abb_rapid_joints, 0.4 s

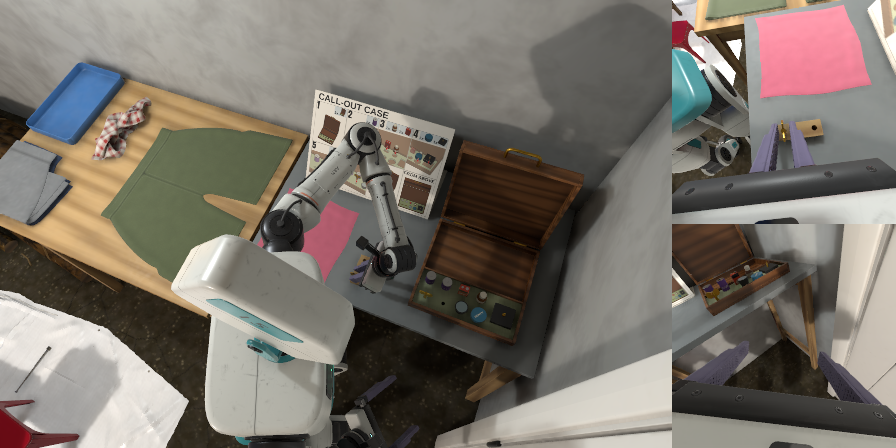R joints -34 40 -31 137 -4 -33 43, 300 -81 809, 65 51 -56, 36 -86 -37, 128. L joints 84 57 -108 132 94 -93 -129, 201 264 864, -42 20 -88, 43 90 0, 20. Torso joints 375. Base. Camera 229 -205 2114, -6 45 -89, 100 -3 -8
T_ROB_R: MoveAbsJ [-33.7,39.9,-30.7,137.4,-3.6,-33.3,43.2], vmax, fine, tool0;
T_ROB_R: g_MoveTo 128.0;
T_ROB_L: MoveAbsJ [84.3,56.9,-108.4,132.3,93.7,-93.0,-129.3], vmax, fine, tool0;
T_ROB_L: g_MoveTo 19.8;
Set_torso [374.7];
Set_base [0.0,0.0,0.0];

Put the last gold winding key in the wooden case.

T_ROB_L: MoveAbsJ [84.7,57.0,-108.1,132.6,94.2,-93.4,-129.2], vmax, fine, tool0;
T_ROB_L: g_MoveTo 0.5;
